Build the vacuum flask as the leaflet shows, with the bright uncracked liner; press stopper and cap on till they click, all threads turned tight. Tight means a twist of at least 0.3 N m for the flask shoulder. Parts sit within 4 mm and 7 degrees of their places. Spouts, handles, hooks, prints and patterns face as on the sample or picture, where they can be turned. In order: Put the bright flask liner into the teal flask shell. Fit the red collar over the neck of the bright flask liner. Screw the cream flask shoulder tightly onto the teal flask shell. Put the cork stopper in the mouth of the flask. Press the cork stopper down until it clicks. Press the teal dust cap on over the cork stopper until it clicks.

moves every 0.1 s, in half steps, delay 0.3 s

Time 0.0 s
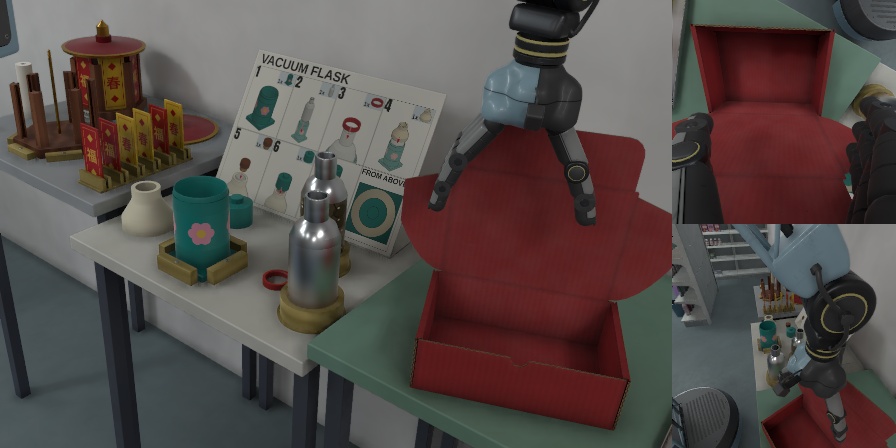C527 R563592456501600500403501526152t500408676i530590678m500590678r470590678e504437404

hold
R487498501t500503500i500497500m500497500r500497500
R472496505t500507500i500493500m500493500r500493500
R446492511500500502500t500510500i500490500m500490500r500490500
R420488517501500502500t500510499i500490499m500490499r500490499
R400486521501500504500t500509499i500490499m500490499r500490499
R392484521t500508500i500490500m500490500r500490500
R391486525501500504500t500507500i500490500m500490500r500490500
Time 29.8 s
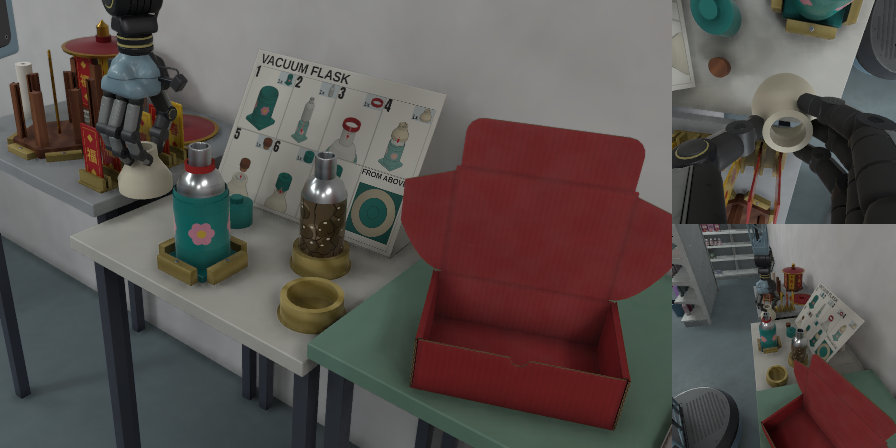C527 R420619554500600501449501414046t500468675i530522677m500538679r470522677e449452499

R538406462
R549418452
R558434440
R568450432
R572464427
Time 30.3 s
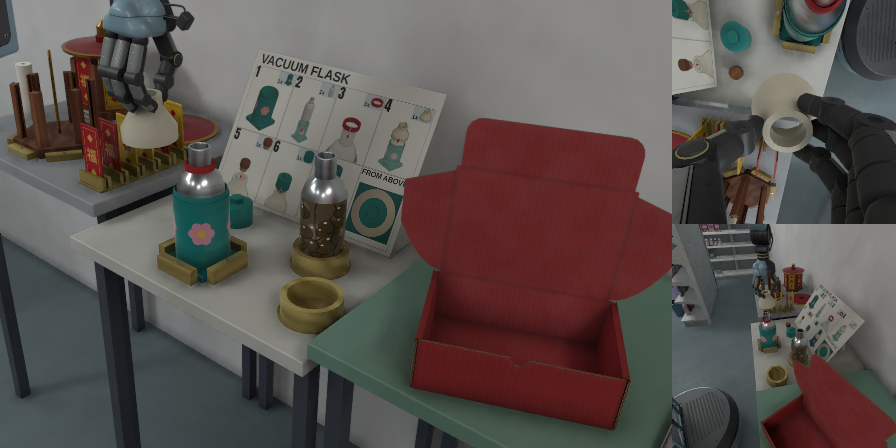C527 R427591547501600501449501414046t500468675i530522677m500538679r470522677e456428480

R572474427
R566484434
R555494444
R538506462
R522514477
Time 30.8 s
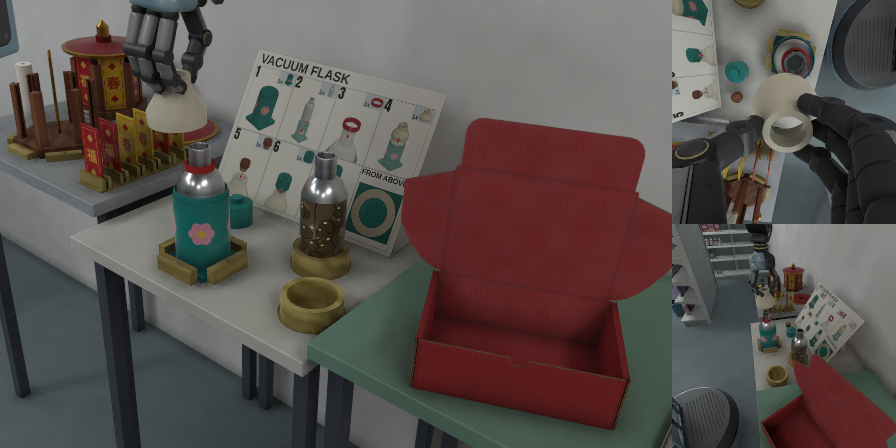C527 R444580529500600501449501414046t500468675i530522677m500538679r470522677e464417462

R508512492
hold
hold
R500500500
R500502500
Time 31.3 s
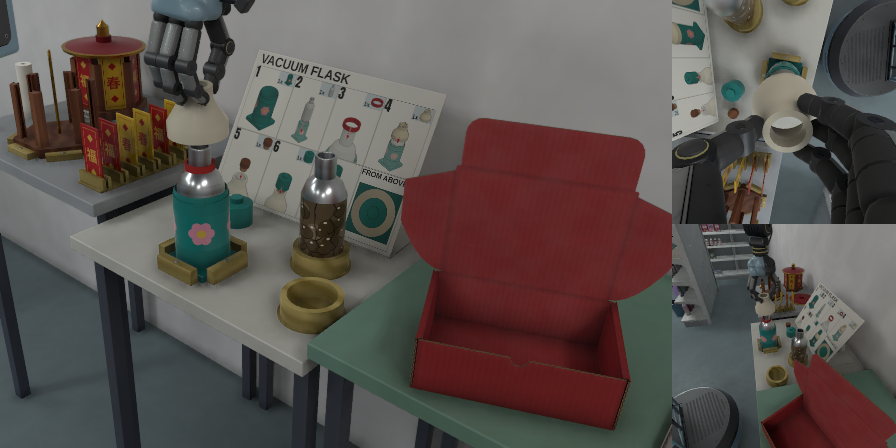C527 R451581522500600500449500414046t500468675i530522677m500538679r470522677e467417458

R501516502
R501532502
R501552502
R501562502
R500564500
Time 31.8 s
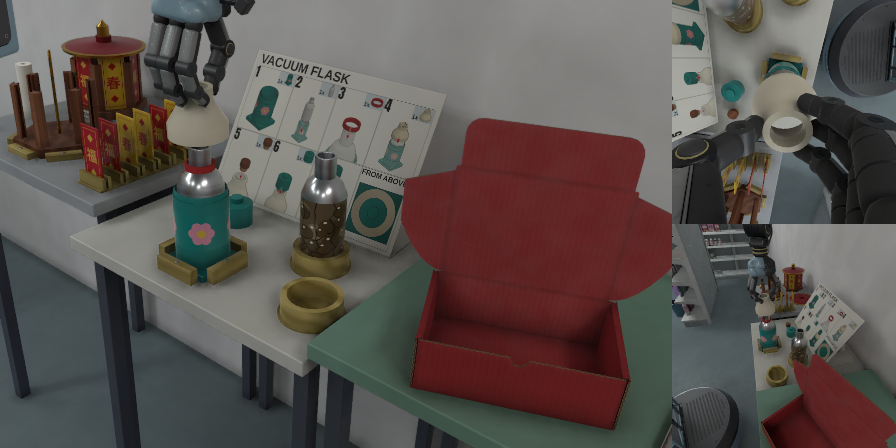C527 R451583522500600500449500414046t500468675i530522677m500538679r470522677e468419461

R500558500
R500546500
R500534500
R500526500
R500524498
